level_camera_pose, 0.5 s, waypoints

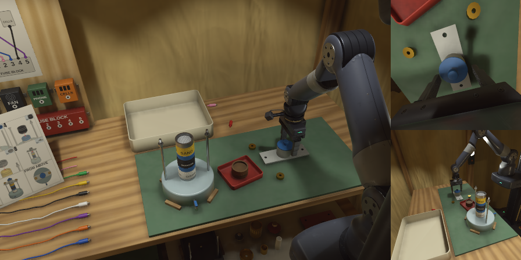R 301 898 973, 0 100 0, -25 0 97, 78. Base. Camera 1761, -3 64 77, 100 5 0
R575724493500600500475500597078 B500500500

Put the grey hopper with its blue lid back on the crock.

R575734493500600500475500597078
